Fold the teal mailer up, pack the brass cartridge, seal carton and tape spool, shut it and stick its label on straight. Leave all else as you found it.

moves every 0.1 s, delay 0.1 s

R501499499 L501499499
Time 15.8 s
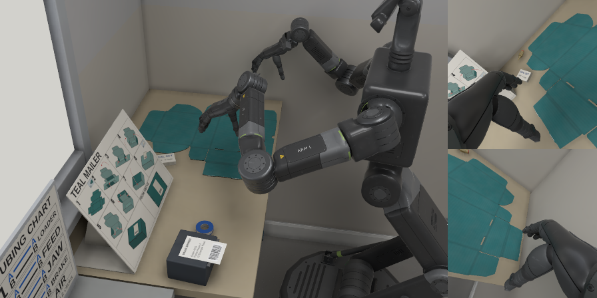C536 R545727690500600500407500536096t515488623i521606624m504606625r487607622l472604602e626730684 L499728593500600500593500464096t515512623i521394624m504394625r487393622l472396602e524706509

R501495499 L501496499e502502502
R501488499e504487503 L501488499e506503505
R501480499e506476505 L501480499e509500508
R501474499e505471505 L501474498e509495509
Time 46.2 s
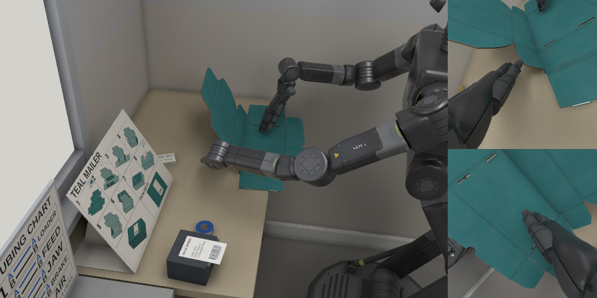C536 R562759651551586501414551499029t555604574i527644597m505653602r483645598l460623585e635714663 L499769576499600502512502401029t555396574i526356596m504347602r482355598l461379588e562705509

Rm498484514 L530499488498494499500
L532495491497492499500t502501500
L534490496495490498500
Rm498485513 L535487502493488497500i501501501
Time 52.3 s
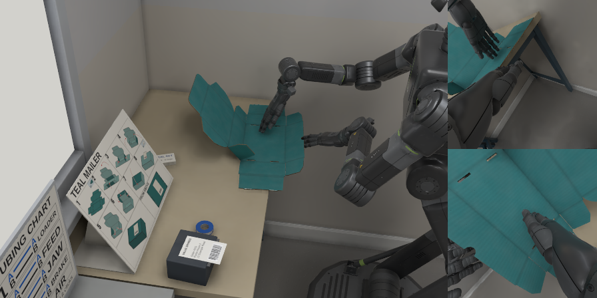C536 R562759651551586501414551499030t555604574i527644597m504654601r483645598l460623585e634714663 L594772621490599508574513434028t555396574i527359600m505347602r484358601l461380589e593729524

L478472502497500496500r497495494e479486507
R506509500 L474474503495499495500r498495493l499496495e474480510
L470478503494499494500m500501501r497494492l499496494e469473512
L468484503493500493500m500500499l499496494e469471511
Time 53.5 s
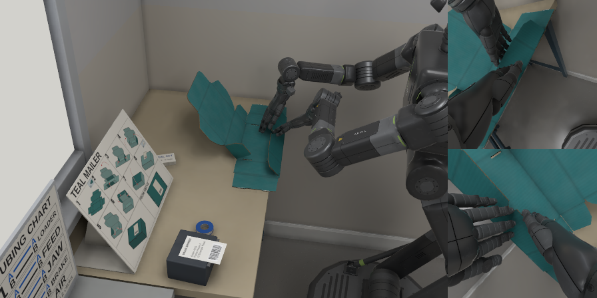C536 R562759651551586501414551499030t555604574i527644597m504654601r483645598l460623585e634714663 L574761623510599491574487434028t555396574i527359600m506348604r480352593l460379588e572710532

L514497497503499503500m497497497
L522498496503500503500
L526500495502500502500m499500500l500501500
L526501491m501501501r501501502
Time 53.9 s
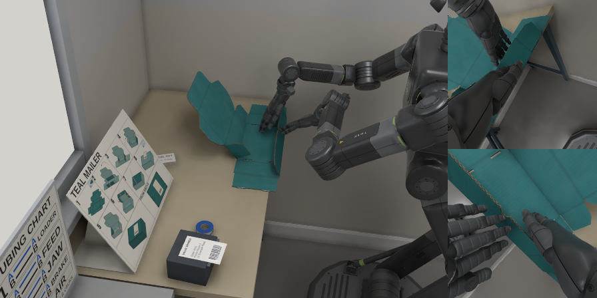C536 R562759651551586501414551499030t555604574i527644597m504653602r483645598l460623585e634714663 L580759622505600495575493434029t555396574i527359600m503345601r481353594l460379588e573712531

Rm500484515 L523503483m501501501l500498497
L518503476r501502503e499505484
L513502471r500504504l499496495e496504480
L510502467499500499500r497505506
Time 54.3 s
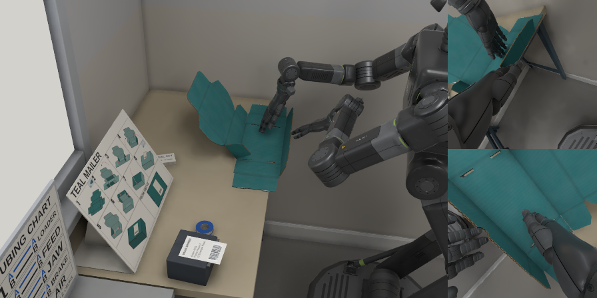C536 R562759651551586501414551499030t555604574i527644597m505653602r483645598l460623585e634714663 L589760615504600496574494433029t555396574i527358600m504346602r487352594l461380589e575715527

L511502468r498502503
L510501468499501499500r499499500
L509502466
L502502464499502499500r500500499e493498467
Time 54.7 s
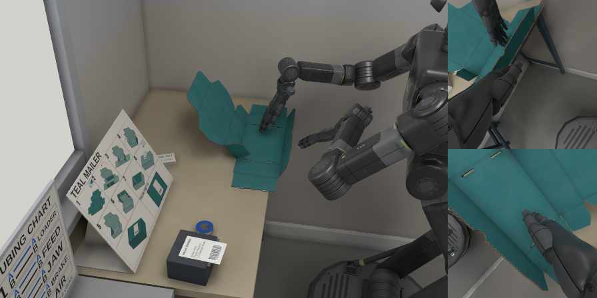C536 R562759651551586501414551499030t555604574i527644597m504653602r483645598l460623585e634714663 L593761600505600495574493433029t555396574i527358599m504346602r483355598l460380589e574717517

Rm499485514 L493502461498503498500e489493461
L486502458498504498500r500500499e488489456
L484502456498505498500r500501500e490486452
L484502456497505497500r499497496e492483451
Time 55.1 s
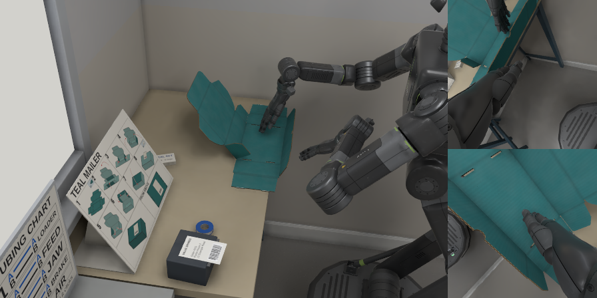C536 R562759651551586501414551499030t555604574i527644597m504653602r483645598l460623585e634714663 L590762583506600493570491429029t555396574i527358599m504346602r483359602l460380589e570715500

Rm500485513 L484502457497504497500e495480452
L487501468498503498500
L493501484
L499500497
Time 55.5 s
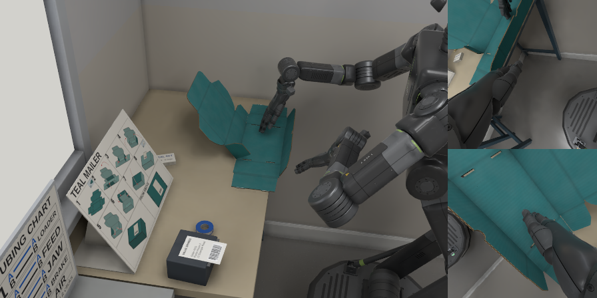C536 R562759651552586501414552500029t555604574i527644597m504653602r483645598l460623585e634714663 L584763567509599490566486426029t555396574i527358599m504346602r482358602l460380588e568708481

Lr500497496
hold
hold
L486501499499503500500
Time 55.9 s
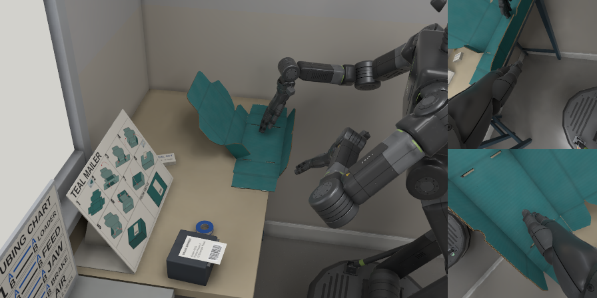C536 R562759651551586501414551499029t555604574i527644597m504653602r483645598l460623585e634714663 L584763567509599489566486426029t555396574i527358599m504346602r483358602l460379588e568707480

Rm500486513 L473501498499505499500
L467500498499506499500
L467500498499506499500
L467498500498506498500
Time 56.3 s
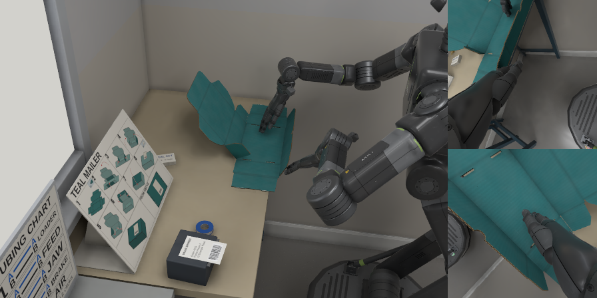C536 R562759651552586501414552500030t555604574i527644597m504653602r483645598l460623585e634714663 L572763566510599487559484421029t555396574i527358599m504346602r483358602l460379588e565701476

L468494502496506497500e486480504
L468488505494506496500e482477513
L469482510492506495500
L475479517489505494500m499499498
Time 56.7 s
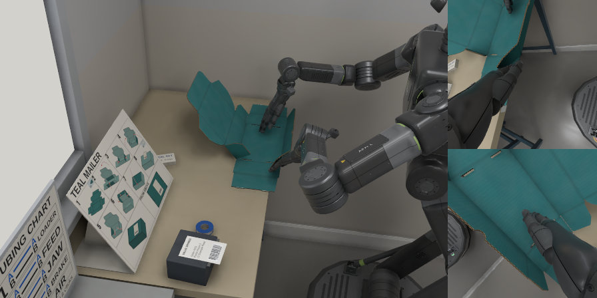C536 R562759651551586501414551500030t555604574i527644597m504653602r483645598l460623585e634714663 L560760567513597479551475418028t555396574i527358599m505347603r483358602l460379588e560694479

L480477523487503493500
L487477527485501492500
L491478530484500491500
L496480531484500491500i500498497
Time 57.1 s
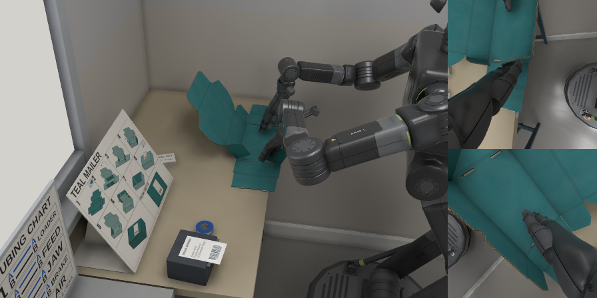C536 R562759651552586501414552500030t555604574i527644597m504653602r483645598l460623585e634714663 L553751576523588459544453423028t555396574i527359600m504347602r483358602l460379588e553687496

L499482530485500491500i500497496
Rm500487513 L503484528486500492500m500500501
L506488527487500493500i501496494l500501500
L508491525489501494500i501496494
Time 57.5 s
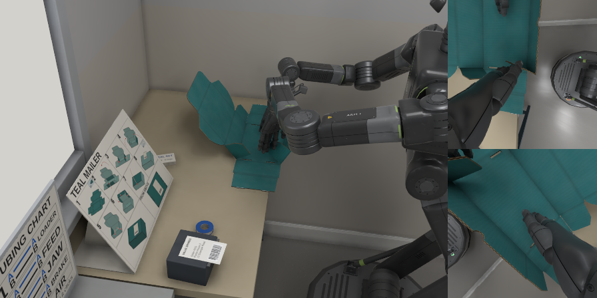C536 R562759651551586501414551500029t555604574i527644597m505653603r483645598l460623585e634714663 L553743588534573441536432436028t555396574i526359601m504346601r483358602l460379588e553682521

Rm499487513 L509492521491501496500i502496493l500497497
Rm499487512 L505489510i502496493
Rm499487513 L500484499501500501500i502497493
Rm498486513 L498481490505499502500l500500499e489489480
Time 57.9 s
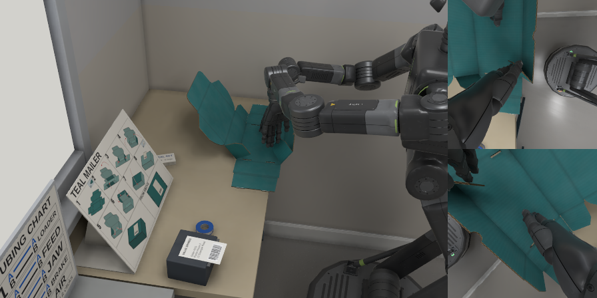C536 R562759651551586501414551499030t555604574i527644597m505653603r483645598l460623585e634714663 L556738595537565433532424444030t555396574i526357598m504347602r483358602l461378587e558679536

L500481484507498504500
Rm498485513 L503482479510497506500i500499499
Rm499486512 L507486476513495507500i500498500l499497496
Rm499488511 L511497473513494508500i500499501
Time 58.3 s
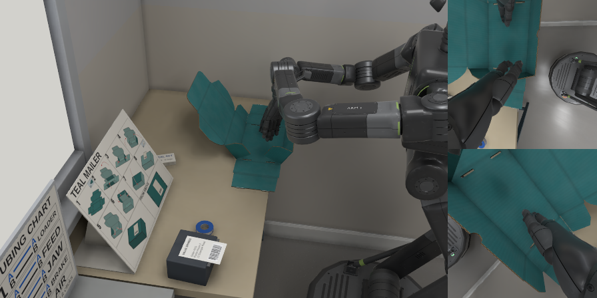C536 R562759651551586501414551499029t555604574i527644597m504652603r483645598l460623585e634714663 L556731588534575444539434436031t555396574i527355593m504347602r483358602l461381590e552676524

L515510473513493508500i499502504l499497496
Rm499488511 L518516473512492509500i499503504
Rm499488511 L518517475512492509500
L518517476512493509500
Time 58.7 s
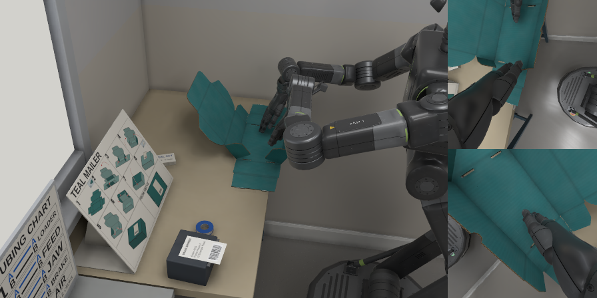C536 R562759651551586501414551499029t555604574i527644597m504653602r483645598l460623585e634714663 L562736577527589463555454430030t555396574i527356596m504347602r483358601l461380588e550679502

Rm499488511 L517517477511493509500
L516518478511492510500
L515519480511492510500
L514524482511493511500
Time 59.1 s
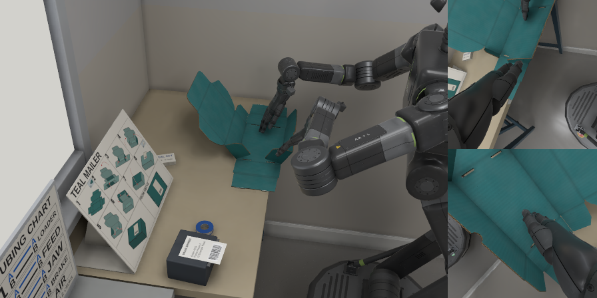C536 R562759651552586501414552499030t555604574i527644597m504653602r483645598l460623585e634714663 L569744568517597482568475431030t555396574i527357597m504347602r483358601l461380588e554686485

L511528485511494512500
L508533489511495512500e522526479
Rm500488512 L506538492511495512500e523526483
L504541493510495513500
